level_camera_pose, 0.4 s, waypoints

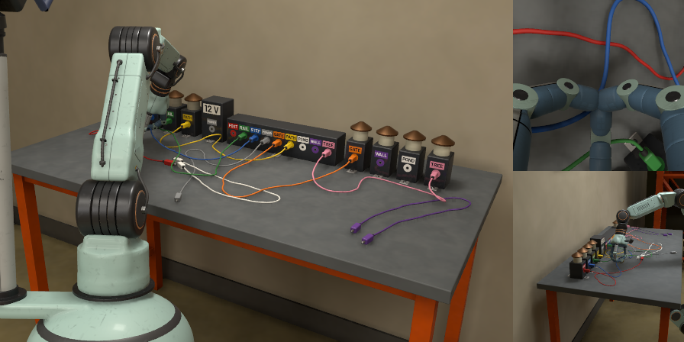R -342 538 1679, -39 89 24, 10 -23 97, 0, tips 0 -7 133, 4 3 134, -7 6 133. Base. Camera 582, 1 37 93, 100 -2 0
R415635670461589524510477597000t500500500i500500500m500500500 B500500500

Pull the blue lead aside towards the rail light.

R415635670461589525510477597015t500490500i509504499m493502500
